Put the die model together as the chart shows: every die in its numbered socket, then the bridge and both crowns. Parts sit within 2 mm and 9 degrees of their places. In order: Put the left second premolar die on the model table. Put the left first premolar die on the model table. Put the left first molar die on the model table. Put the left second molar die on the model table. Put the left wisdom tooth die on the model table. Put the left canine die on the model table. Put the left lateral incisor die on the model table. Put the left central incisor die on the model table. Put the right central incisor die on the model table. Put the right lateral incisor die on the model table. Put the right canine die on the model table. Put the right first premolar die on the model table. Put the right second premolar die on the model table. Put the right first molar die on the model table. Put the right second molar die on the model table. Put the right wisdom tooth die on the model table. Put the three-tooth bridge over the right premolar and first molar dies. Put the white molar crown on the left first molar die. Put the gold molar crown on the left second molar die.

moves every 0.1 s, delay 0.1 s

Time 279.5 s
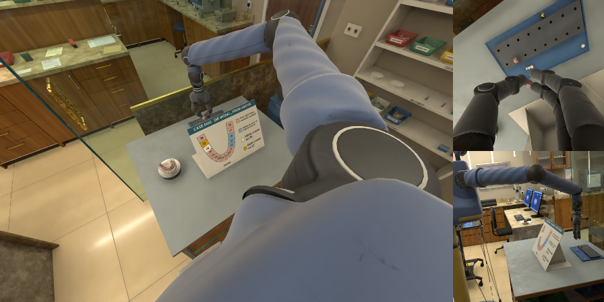C553 R464680455506600498600495506006t500485676i515511677m485515679e547551409 E455552

R473496451499480500500t500503499
R472496451499480500500i500500501
R473496452500481500500t500502499m500495498e481496501
R473496451500481500500i500501500
R473496451499480500500
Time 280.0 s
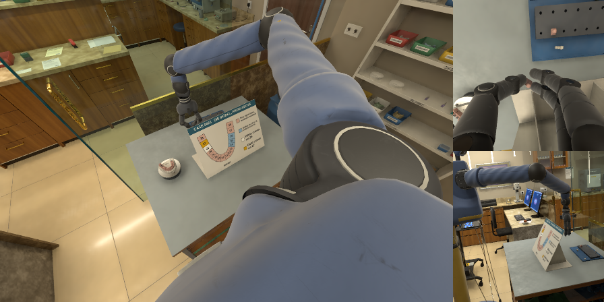C553 R449679430506600500591494541006t500485676i515511677m485515679e541549409 E455552

R475498452499481500500
R475498454499481500500
R476498457499483500500
R478499460500484500500
R480500464500485500500e476499498
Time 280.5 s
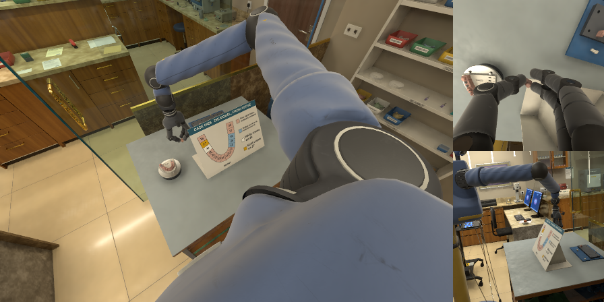C553 R435679405506600502569494572006t500484676i515512677m485515678e526549409 E455552

R482501466499487500500e477498498
R484501470499489500500
R486501473500490500500
R488504476500492500500
R489504480500495501500
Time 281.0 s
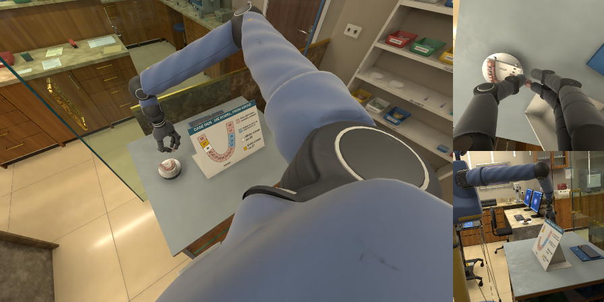C553 R427680391506600503553494584006t500484676i515512677m485515678e517548408 E455552

R491505484500497501500
R494506488
R497506493
R499504496
hold
